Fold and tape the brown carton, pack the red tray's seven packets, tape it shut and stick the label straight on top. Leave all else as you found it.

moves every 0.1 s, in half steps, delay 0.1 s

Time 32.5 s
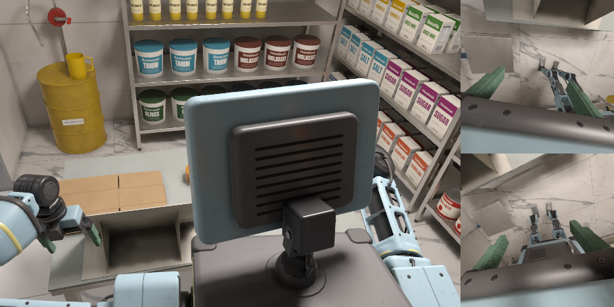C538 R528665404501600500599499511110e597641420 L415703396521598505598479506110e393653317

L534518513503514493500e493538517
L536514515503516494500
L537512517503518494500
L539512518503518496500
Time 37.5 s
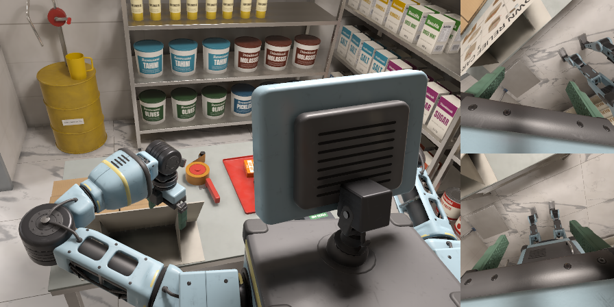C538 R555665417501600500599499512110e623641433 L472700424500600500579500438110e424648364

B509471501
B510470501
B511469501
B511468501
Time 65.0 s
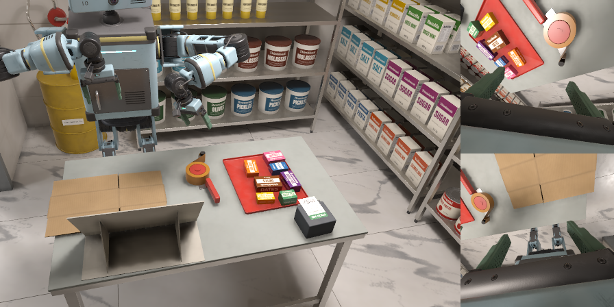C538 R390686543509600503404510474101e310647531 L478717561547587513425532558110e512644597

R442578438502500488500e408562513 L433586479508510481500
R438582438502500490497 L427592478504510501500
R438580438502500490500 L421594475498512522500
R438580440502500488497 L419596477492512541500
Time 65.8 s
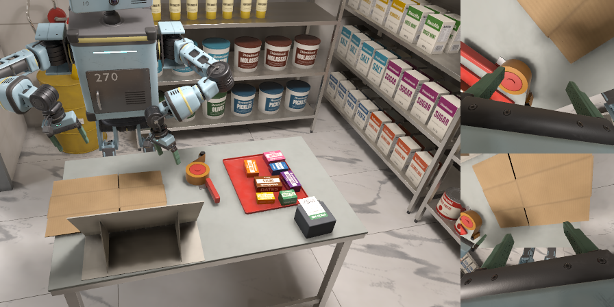C538 R363721517526596507407527474089e278670543 L447754552511599499427509568110e503668585

R438582438502500488500 L467532490487506538500
R438580438502500488497
R438580438502500490500
R438580438502500490497 L500498498500500502500
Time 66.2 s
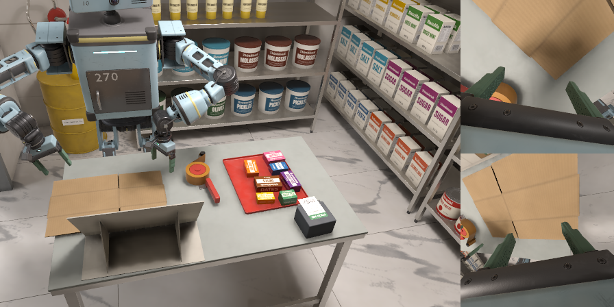C538 R349739504534593510410535475083e273677548 L442758550495600494428501570110e507672589

R438580438502500488500
R444574443502500490500
R466548465501500494500
R490514488
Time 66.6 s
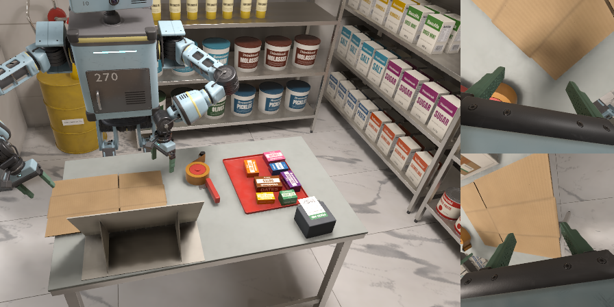C538 R338753493541591512413542475080e275683549 L442758550494600494428500570110e507672589

hold
R502498502
B499500500
B491502499
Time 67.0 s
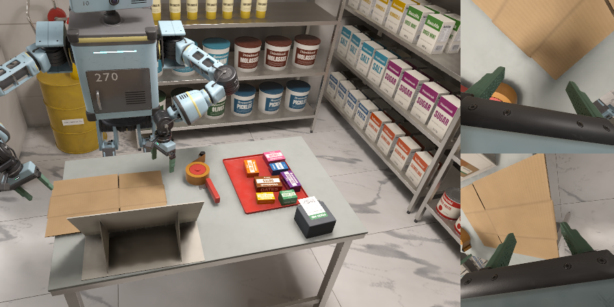C538 R338753493541591512413542475080e275683549 L442757550494600494428500570110e507672589

B479504497
B471506496
B474505497
R500498502 B486503498
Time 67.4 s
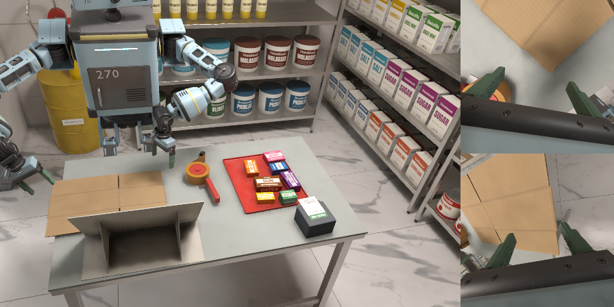C538 R336753505541591511413542476080e273683560 L441757561494600493429500570110e506672598

hold
hold
hold
hold
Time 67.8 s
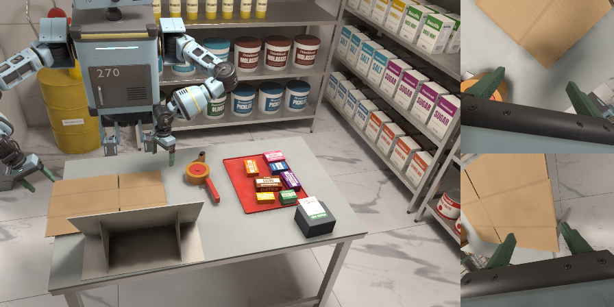C538 R336754504541591511413542476080e273683561 L441758560494600494429500570110e506672599

hold
hold
hold
hold
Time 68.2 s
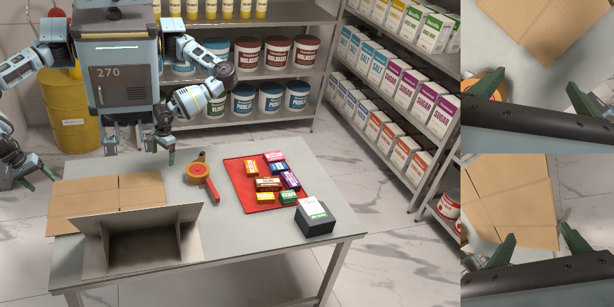C538 R336753504541591511413542476080e273683561 L441757561494600494429500570110e506672599

hold
R508548514500502500500 L496552497500502500500
R514594525500504500500 L496600491500504500500
R513602527500504500500 L495604493500504500500
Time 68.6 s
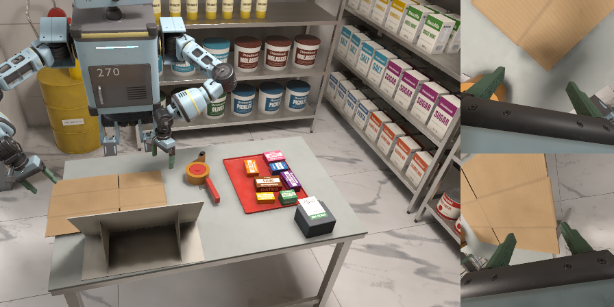C538 R337764508541591511412542477080e275688561 L440768560494600494430500571110e504679598

R510574514498504500500 L497574493e477538492
R506550511 L498550500498502500500
R501534506 L500534500
R500516500 L500518500
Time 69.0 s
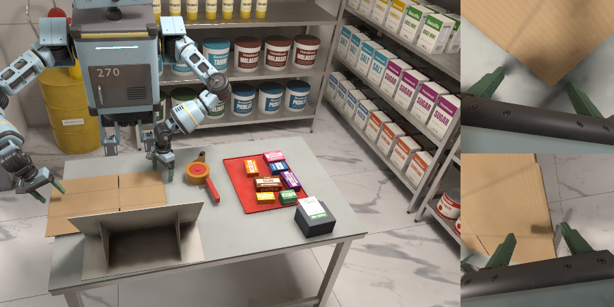C538 R339775510541591510412542478080e277693562 L440780559494600494431500572110e500685596

hold
hold
hold
R498500500
hold
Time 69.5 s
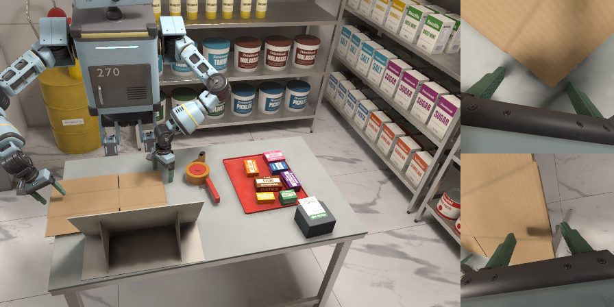C538 R339776510541591510412542478080e277693562 L440780559493600495431499573109e500685596

hold
hold
R501498496
hold
hold
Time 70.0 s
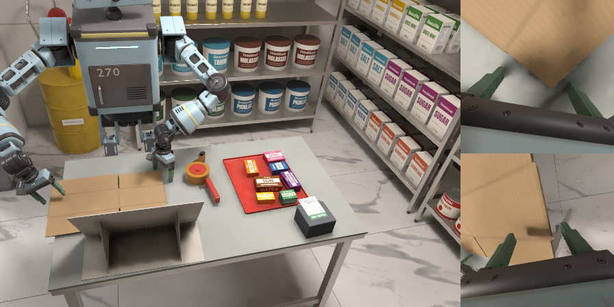C538 R339776510541591510412542478080e278693562 L440780559493600495431499573109e500685596

hold
R501498494 L500500498
R504498489 L501492494
R506498491 L499490486
R507498497 L498494479
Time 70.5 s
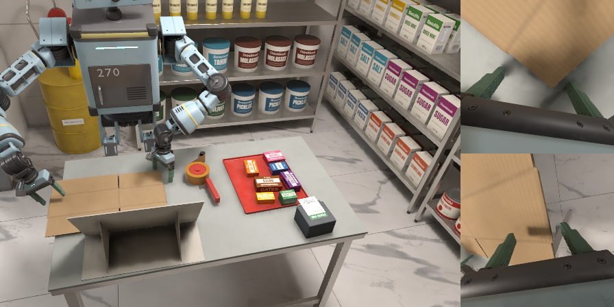C538 R339776508541591510412542478080e279693561 L440779558494600494431500572110e500684596

R510500502 L495498481500500500500
R511500504 L491500482
R515500505 L485500485
R515500505 L483502491
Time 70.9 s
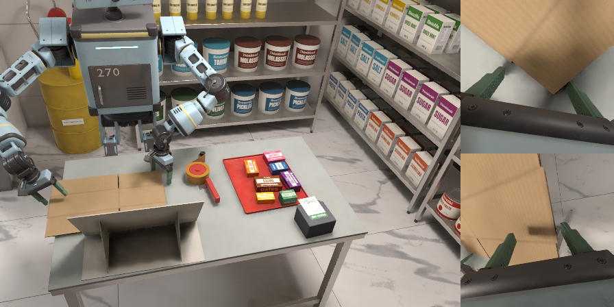C538 R342776509541591510412542478080e279694561 L438779554494600494431500572110e497685594

R512502502 L489506496
L496512499
R500500500 L500510500
hold
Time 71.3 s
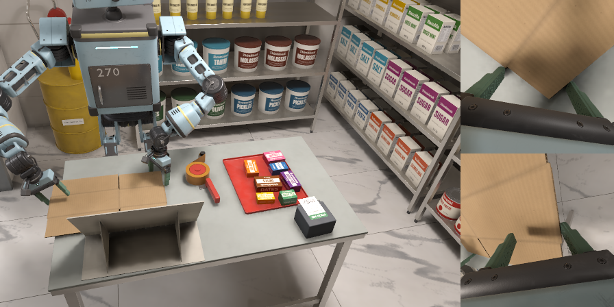C538 R343776509541591510412542478080e280694561 L436779554493600494431500572110e496686593

hold
hold
hold
R506480501
R511460504
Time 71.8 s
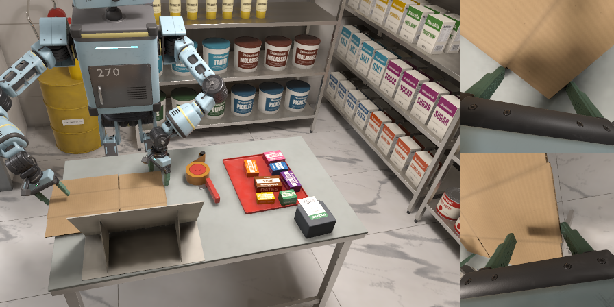C538 R343775509541591510412542478080e279693561 L436780554493600495431499573110e496686593

R519442506
R525434507
R535424511
R543422512 L500506500498500500500
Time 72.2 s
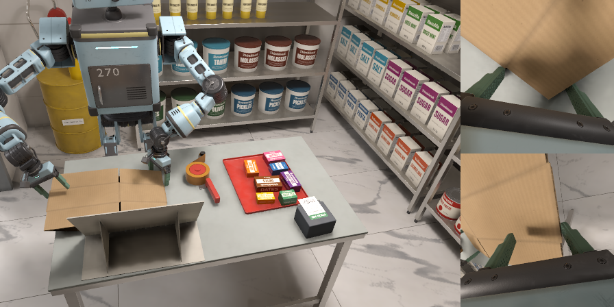C538 R346763510540591509411541478081e276687560 L436780554493600495431499573110e496686593

R556418517e503468484 L504502501493508505500
R570416519 L506496503488518512500
R579422521 L511486506480532521500e546486537
R585432522 L513476507476542530500
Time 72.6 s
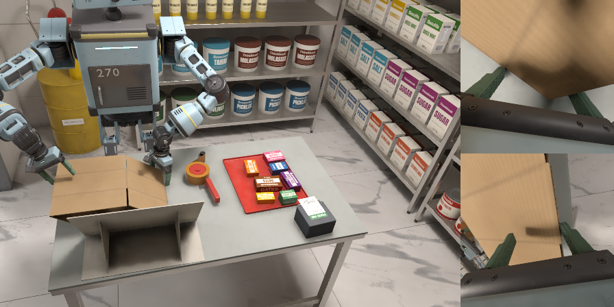C538 R357745512540591509411541479080e279681556 L438779554486599491437498578110e502685598

R589448525 L513470505477542536500
R593460526 L513470507481538537500e549482552
R591472525 L513468505483532537500e540488548
R585484522 L512468502485526536500e534512557
